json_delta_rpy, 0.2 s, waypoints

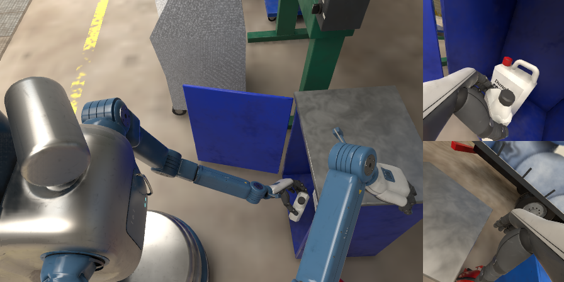R 841 32 822, 0 0 -100, 100 0 0, 136, tips 21 -15 175, 30 148 177, 6 149 178, -18 150 173, -40 147 146. L 783 298 198, 64 -37 -67, -50 -86 -1, 98, tips 20 -2 177, 29 -121 178, 6 -122 178, -18 -122 173, -39 -118 155. Camera 437 -358 1711, -5 57 -82, 100 -2 -7

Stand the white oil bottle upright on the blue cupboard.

{"right": {"position": {"x": -0.6, "y": -0.5, "z": 0.3}, "rotation": {"roll": 0.0, "pitch": -0.1, "yaw": -0.1}}, "left": {"position": {"x": -49.2, "y": 9.8, "z": 23.9}, "rotation": {"roll": -0.6, "pitch": -0.5, "yaw": -0.4}, "grip": 0.61, "thumb": {"thumb_x": 2.5, "thumb_y": -33.0, "thumb_z": 0.0}, "index": {"index_x": 0.3, "index_y": 18.7, "index_z": -1.8}, "middle": {"middle_x": 0.9, "middle_y": 10.8, "middle_z": -1.7}, "ring": {"ring_x": 0.5, "ring_y": 5.4, "ring_z": -0.2}}}
